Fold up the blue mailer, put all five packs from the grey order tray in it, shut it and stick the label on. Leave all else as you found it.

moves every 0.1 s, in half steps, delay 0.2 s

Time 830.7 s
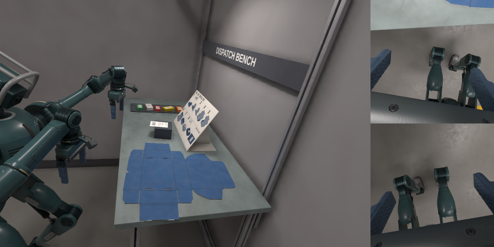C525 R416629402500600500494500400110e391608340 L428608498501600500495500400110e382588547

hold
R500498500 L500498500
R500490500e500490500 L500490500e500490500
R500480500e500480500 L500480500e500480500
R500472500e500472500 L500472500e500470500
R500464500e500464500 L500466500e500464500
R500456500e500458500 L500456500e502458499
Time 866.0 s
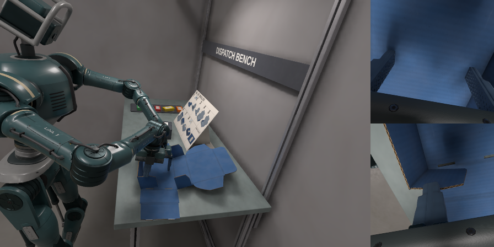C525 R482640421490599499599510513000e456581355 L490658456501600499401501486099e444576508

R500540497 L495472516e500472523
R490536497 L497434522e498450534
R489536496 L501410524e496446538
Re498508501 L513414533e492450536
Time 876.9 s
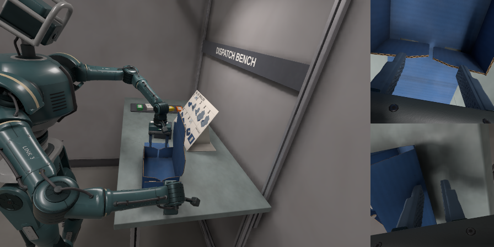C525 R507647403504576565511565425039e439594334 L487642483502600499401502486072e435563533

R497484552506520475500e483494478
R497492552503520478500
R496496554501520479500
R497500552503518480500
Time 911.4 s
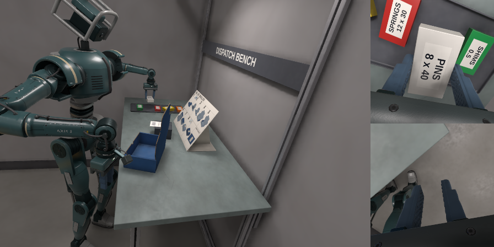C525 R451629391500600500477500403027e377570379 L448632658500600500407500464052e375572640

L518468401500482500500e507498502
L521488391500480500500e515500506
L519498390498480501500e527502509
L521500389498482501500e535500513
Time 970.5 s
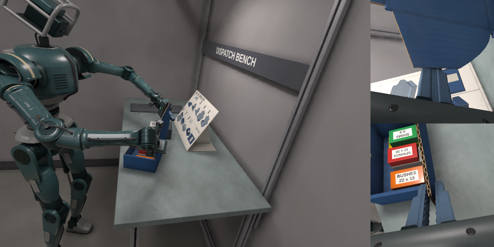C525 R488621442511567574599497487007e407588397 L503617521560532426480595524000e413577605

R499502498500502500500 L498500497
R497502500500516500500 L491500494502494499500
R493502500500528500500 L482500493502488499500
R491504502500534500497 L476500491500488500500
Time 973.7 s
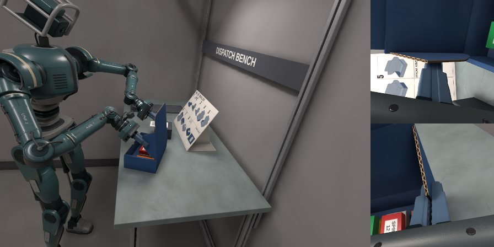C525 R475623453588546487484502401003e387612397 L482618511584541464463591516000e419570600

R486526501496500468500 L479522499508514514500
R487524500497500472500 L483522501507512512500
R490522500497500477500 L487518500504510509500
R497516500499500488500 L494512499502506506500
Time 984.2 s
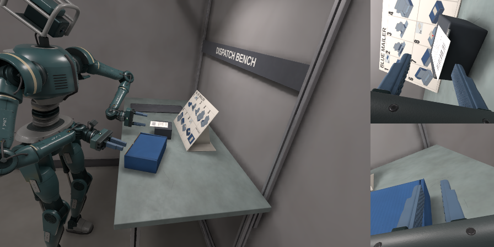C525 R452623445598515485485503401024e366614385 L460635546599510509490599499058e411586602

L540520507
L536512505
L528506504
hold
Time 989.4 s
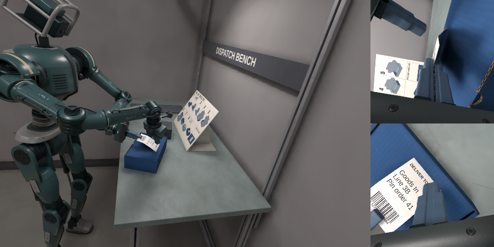C525 R485632473514592536580511441000e416581410 L463633479597521489479598502000e418610559

R487538512 L493518500
R492526503 L498508501
R497518500
R499514498
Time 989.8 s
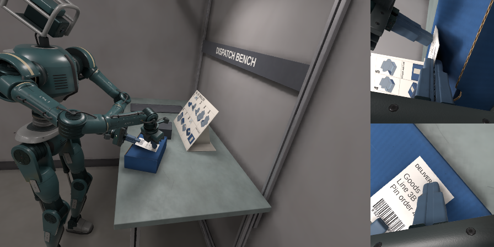C525 R483639476514592536580511441000e415585410 L462636479597521489479598502000e418611559

hold
hold
L500502500500500500514
L496500501
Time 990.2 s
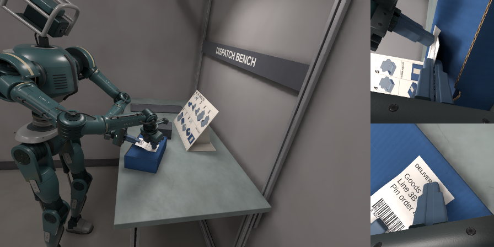C525 R483639476515592536580511441000e415585410 L462636479597521489479598502002e418610559

L487500502
L477500503
L472500503
L474500502
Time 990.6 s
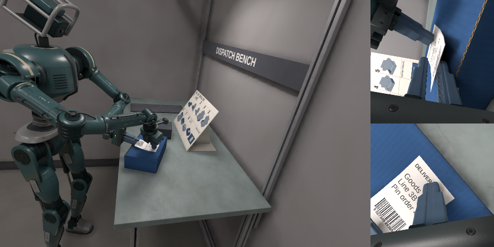C525 R483639476515592536580510441000e415585410 L459636480597521489479598502014e417611559

L483506501
L493510500
L500512500
L500512500
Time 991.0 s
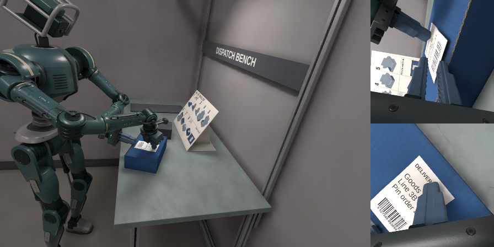C525 R483639476515592536580510441000e415585410 L455637480597520489480598502014e415613559

hold
hold
hold
R502514499
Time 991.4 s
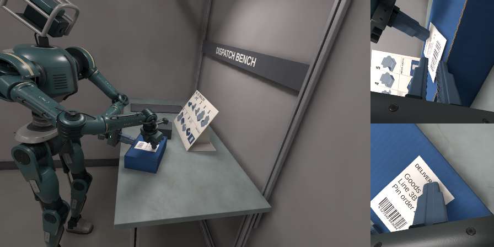C525 R483639476515592536580510441000e415585410 L455637480597520489481598502013e415613559

R502516499
R492516499
R478516501
R462516503
R448516504
R441516505
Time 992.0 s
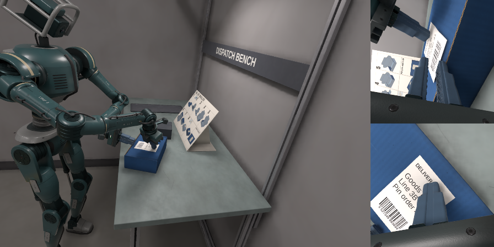C525 R481639476516592536580509440000e414585408 L455637480597520489481598502013e415613559

R441516505
R442516506
R444514505e486504478
R449514506499498506500
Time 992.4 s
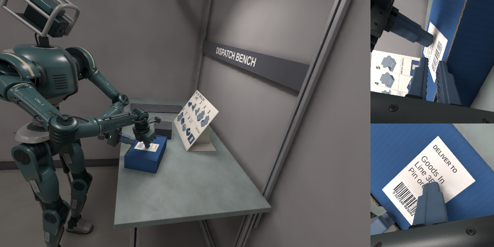C525 R470639477517592536580509440000e410587402 L455637480597520489480598502013e415613559

R458514504
R468512504
R477512503
hold
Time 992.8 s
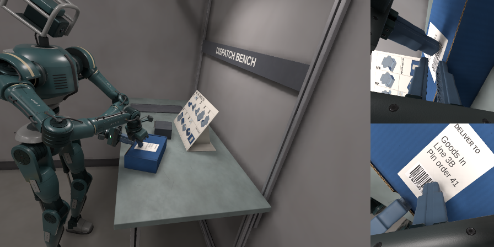C525 R463639478517592536580508441000e408587399 L455637480597520489480598502013e415613559

R490512500
hold
hold
R498494491500500503540 L500494500502500503527
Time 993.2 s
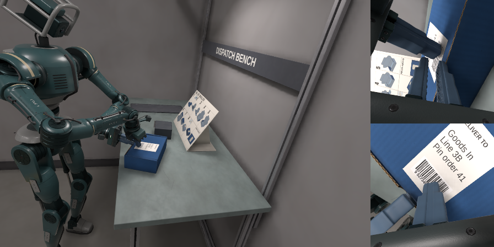C525 R462640478516592536580509441000e408587398 L455637480597520489481598502013e415613559

R504472482 L497474502
R519448463 L494452512e516482511
R524436446 L495436524e520474523
R527436429 L500434540e516470541
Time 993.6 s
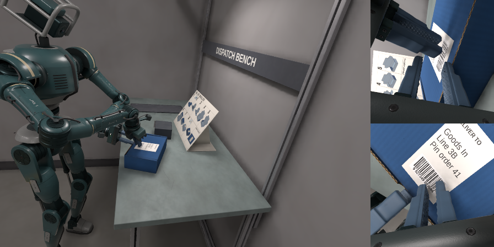C525 R464632472515592536580510441026e407584396 L454630482597521489479598503040e417612560

R528442421500500503500 L506440554e511470554
R526448422 L508446557e508470557
R524452432 L506454551e503472550
R519462445 L505464539e502478539
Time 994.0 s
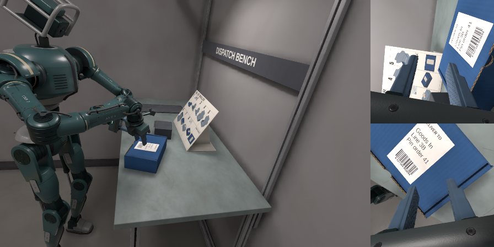C525 R469621458514592536580511441040e405577389 L455618492597521489479598503040e419605571

R511474462 L503474528
R505488481 L502488513
hold
hold
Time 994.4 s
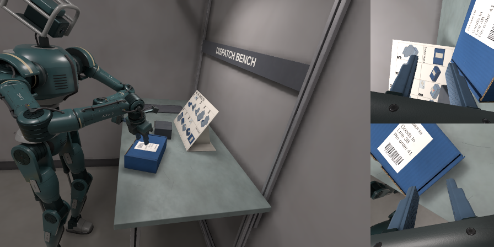C525 R471615449514592536580511441040e403574386 L456613498597521489479598503040e420601577

L500500500
hold
hold
hold
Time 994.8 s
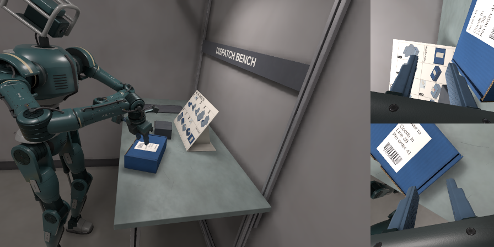C525 R471615449514592536580510441040e403574386 L456612498597521489479598503040e420601577

hold
hold
hold
hold
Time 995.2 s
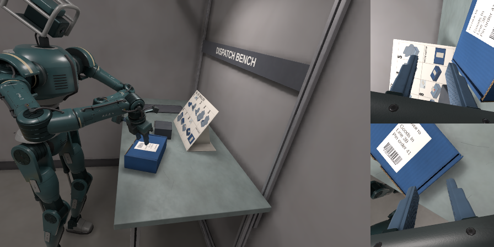C525 R471615449514592536580510441040e403574386 L456612498597521489479598503040e420601577

done
